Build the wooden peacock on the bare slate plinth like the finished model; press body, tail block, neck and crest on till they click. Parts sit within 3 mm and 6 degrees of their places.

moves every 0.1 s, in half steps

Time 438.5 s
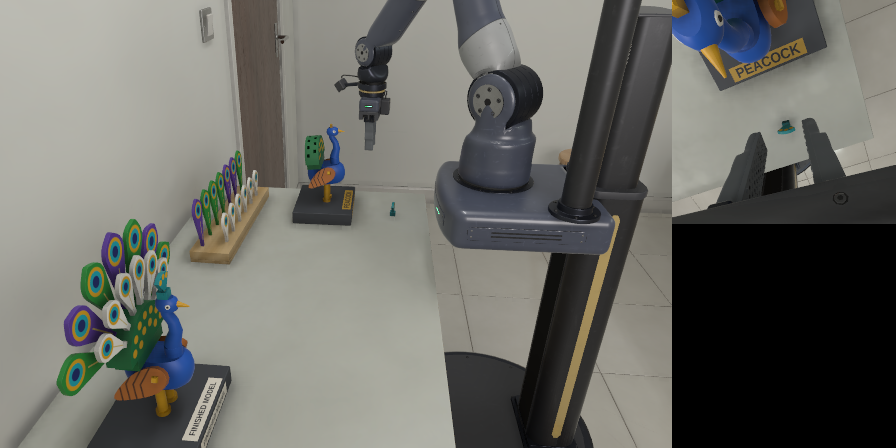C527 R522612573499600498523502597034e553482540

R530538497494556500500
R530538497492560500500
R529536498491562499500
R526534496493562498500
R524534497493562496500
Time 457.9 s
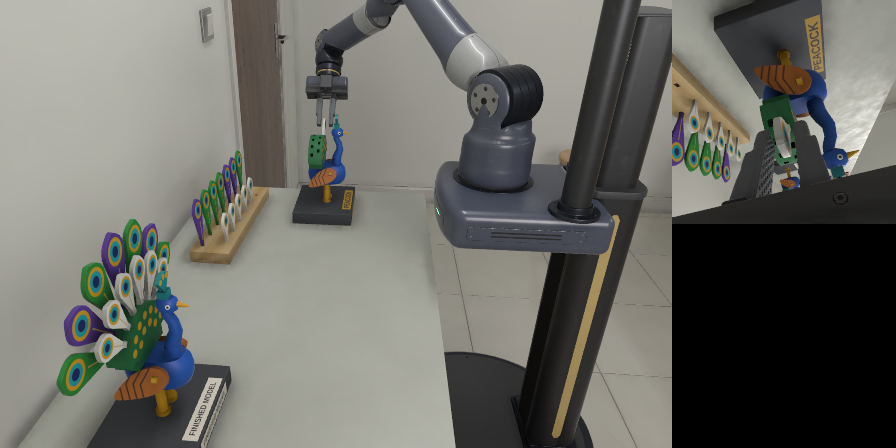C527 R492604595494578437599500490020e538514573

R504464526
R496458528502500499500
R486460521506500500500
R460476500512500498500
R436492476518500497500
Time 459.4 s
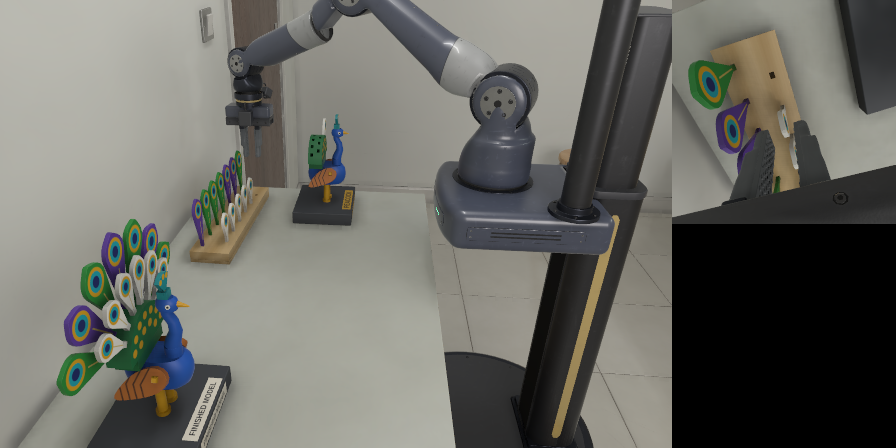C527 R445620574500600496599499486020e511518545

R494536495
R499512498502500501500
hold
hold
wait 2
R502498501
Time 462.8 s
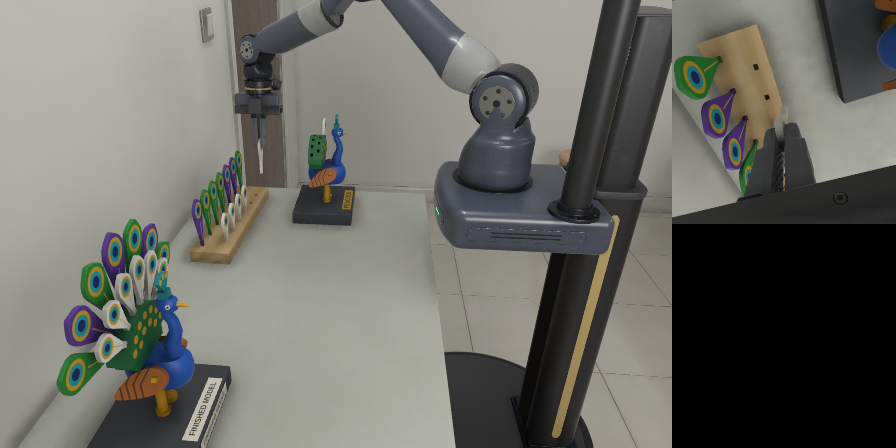C527 R453608574498599485599500488005e517510546

R572414539471498502500
R577422541470498503500
R582426544470498503500
R587434545471498502500
R589442546471498502500
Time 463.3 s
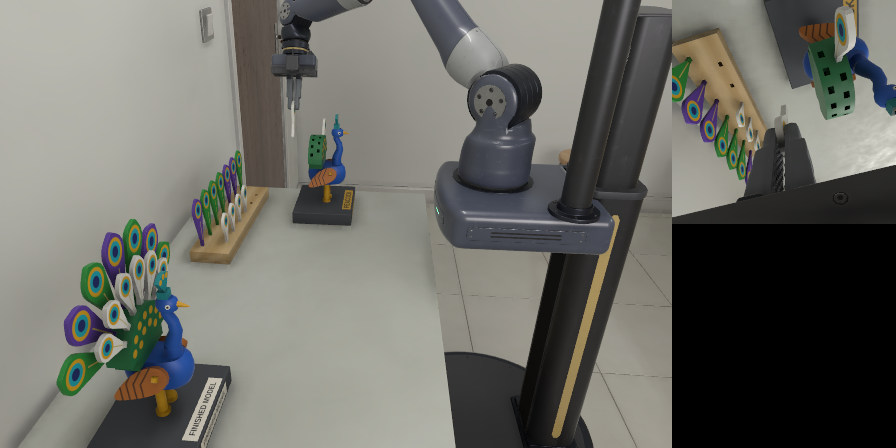C527 R475589586496591459599500489005e532502555

R591460544476498503500
R588478540480498502500
R563504521485498500500
R537524504492500500500
R515520495496500499500
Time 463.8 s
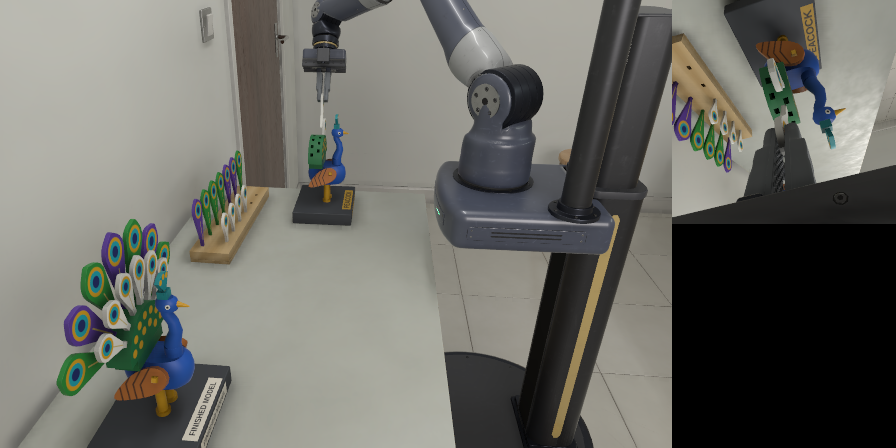C527 R491588593495584446600500490005e541502564

hold
R502500499
hold
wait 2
R500504494
R499510490
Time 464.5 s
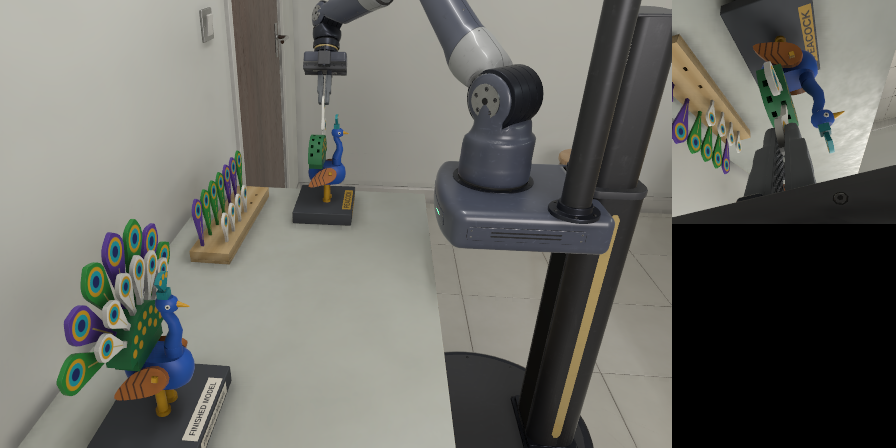C527 R491589592495584446600500491005e541503564

R499510490
R500508494
R501506496
R500506494
R502506493
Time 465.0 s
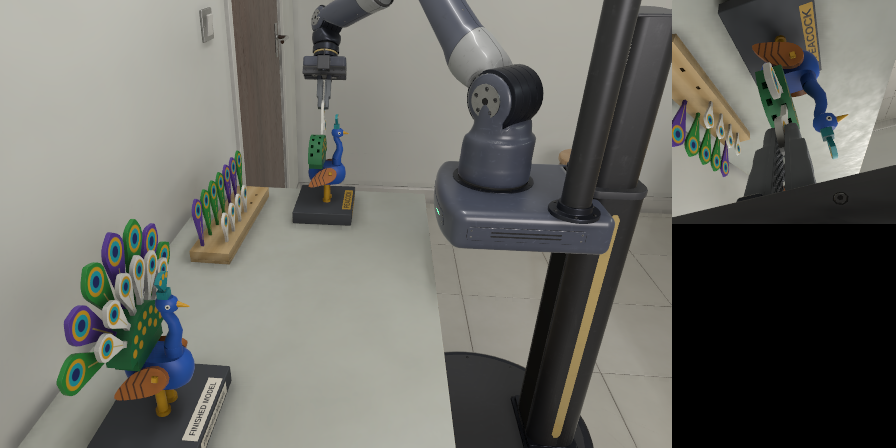C527 R491591591495584446600500491005e540503564

R502508493
R500510492
R498514488
R500514487
R501514489
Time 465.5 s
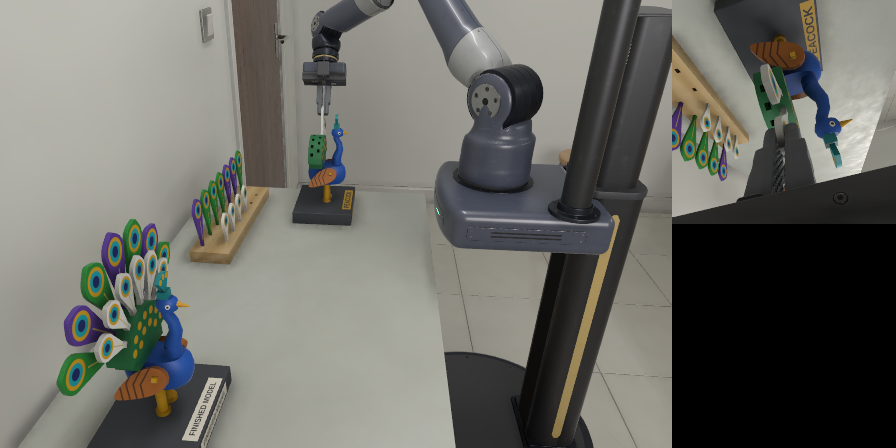C527 R491595589495584446600500491005e539503563

R501510491
R500506494
R501502498
hold
hold
hold
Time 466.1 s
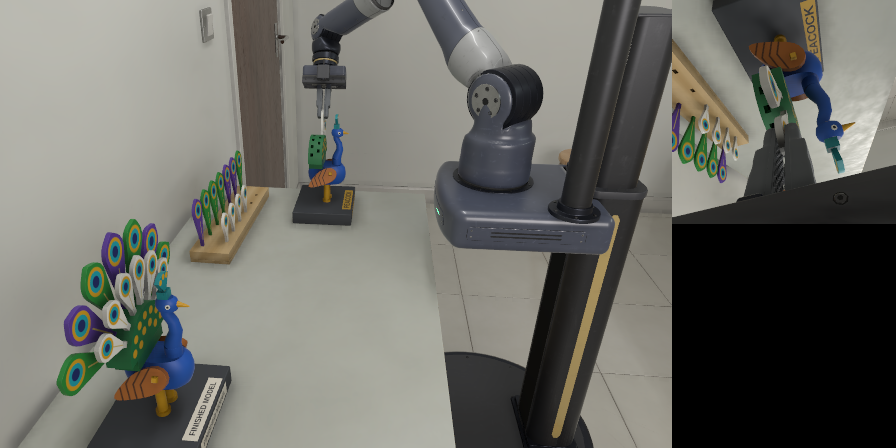C527 R491596588495584446600500491005e539503563

R502498499501500502515
hold
hold
hold
R502488506
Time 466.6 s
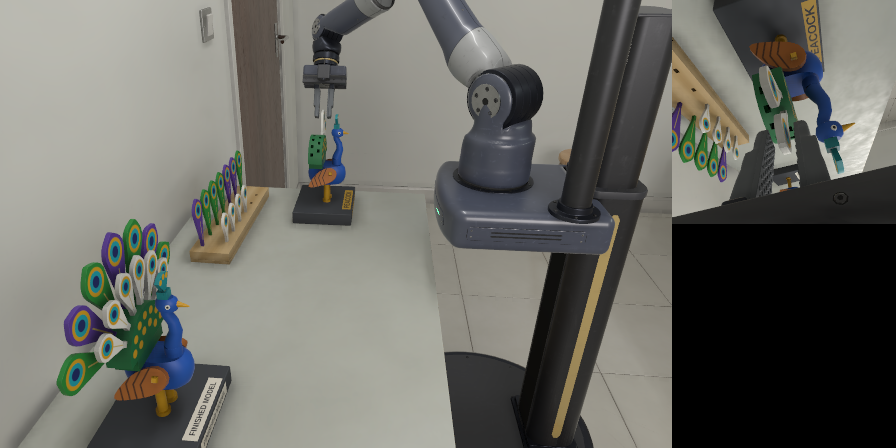C527 R491596588494584446600500490020e539503563

R503468518
R499454523502500499500
R489448520504500499500
R468460499508500498500
R441482472514500498500
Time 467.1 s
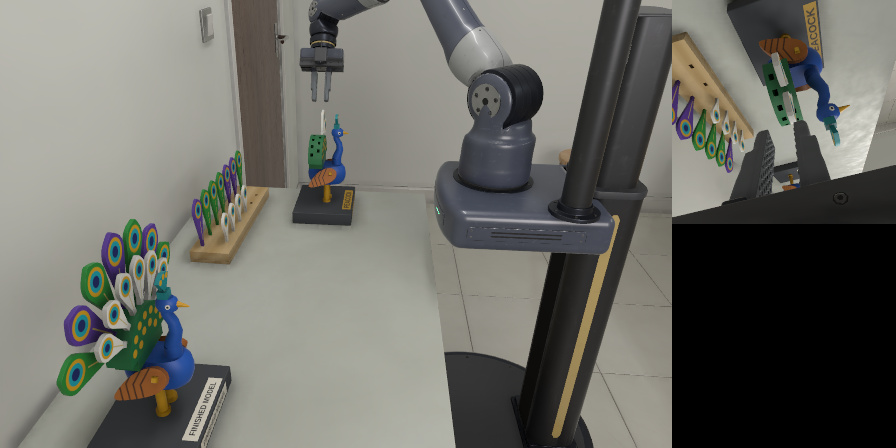C527 R488586592495585448600500491020e540501562

R420508451520502498500
R409528440526502496500
R406546437528502496500
R411558439530502497500
R415568442532502496500
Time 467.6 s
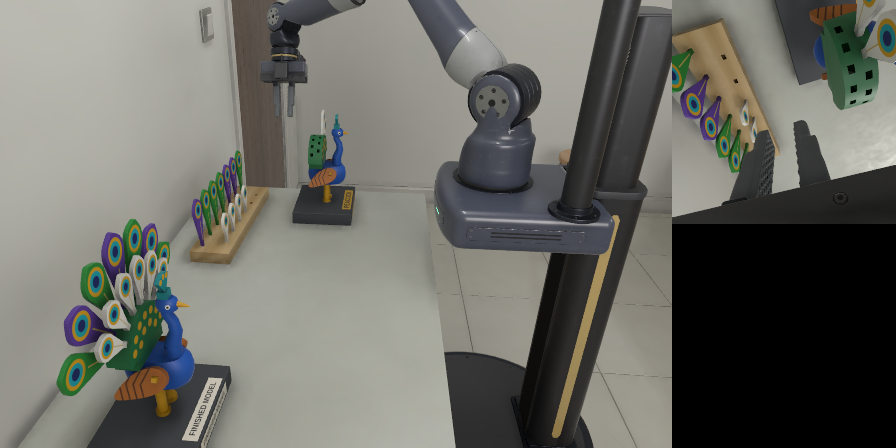C527 R464595577498595470599499489020e527502550

R420576443533504498500
R427582447529504500500
R433588451527502498500
R444588461522502497500
R463580474516502499500
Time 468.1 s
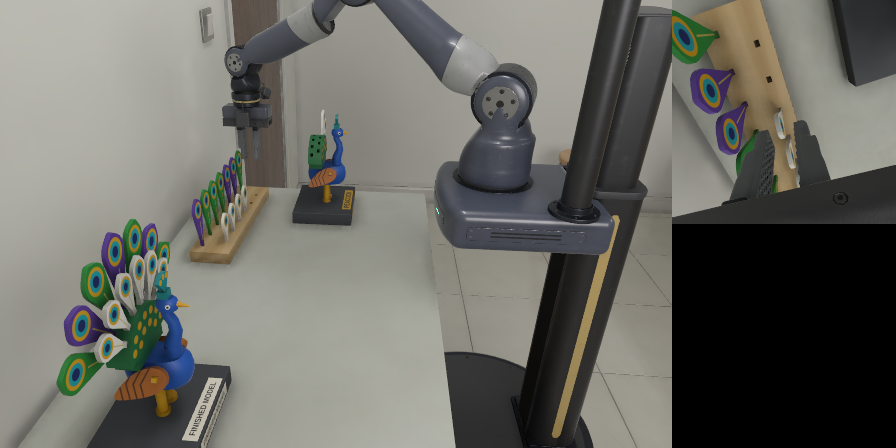C527 R445618563500600495599499486020e511513539

R484554488511500501500
R496524495
hold
hold
hold
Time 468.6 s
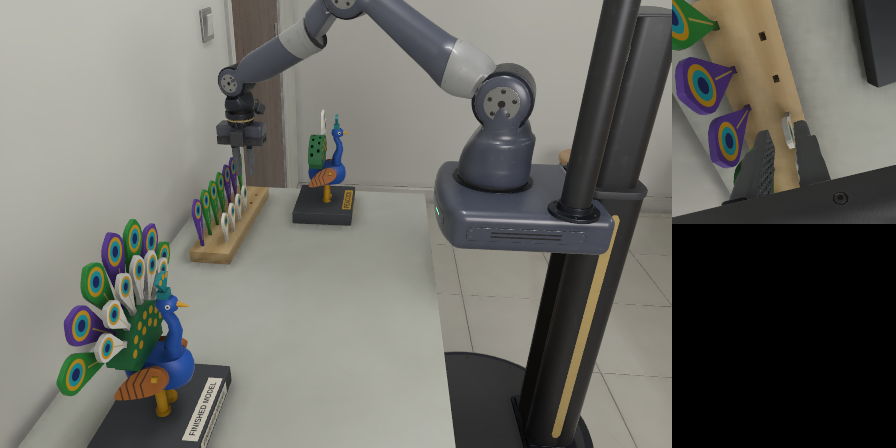C527 R442625561500600500599500486020e508518537

R498510486
R496524474
R496536474
R500538485
R501534496
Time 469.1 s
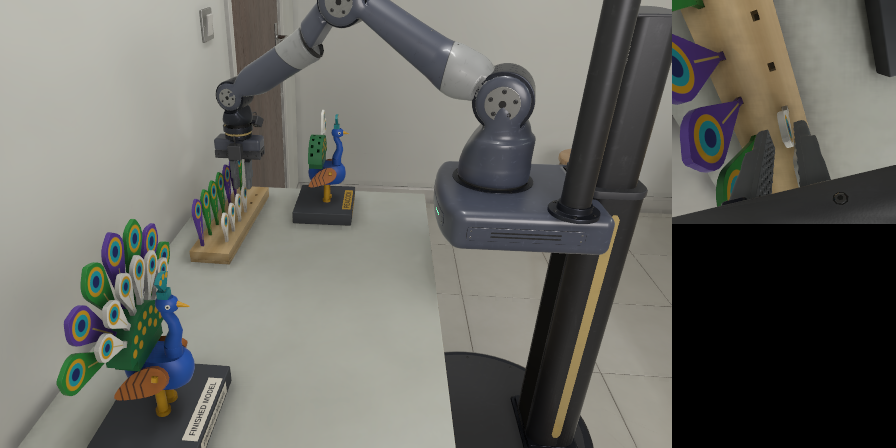C527 R441633556500600500599500486020e505521535

R504526499
R502512499
hold
hold
R502500499498500501486
hold
